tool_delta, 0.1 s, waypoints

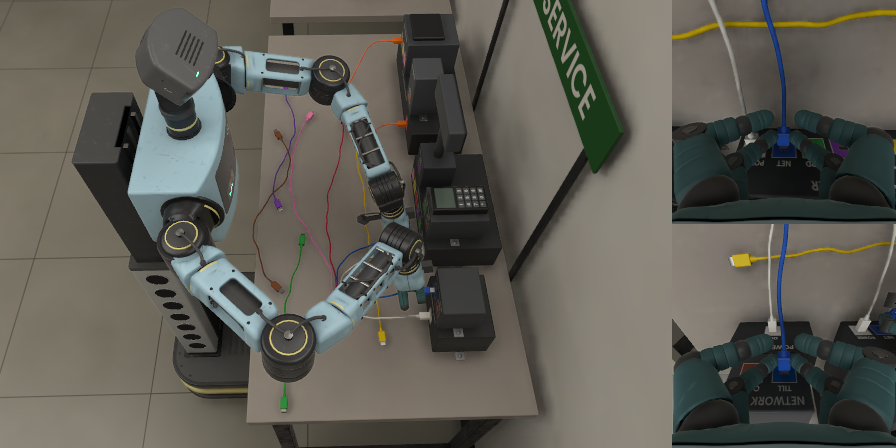R 182 1136 531, 23 97 0, -2 0 100, 17, tips 19 -17 109, 19 17 109, -19 14 129, -19 -14 130. L 178 1230 726, 27 96 -2, -1 2 100, 17, tips 19 17 109, 19 -16 109, -19 -14 130, -19 13 129. Base. Camera 1270, 0 85 53, 100 -1 0

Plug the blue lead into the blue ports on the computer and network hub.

R497500500500500500501t500500500i500500500m500486494r500514494 L498500500500500500501t500500500i500500500m500514494r500486494 B500500500
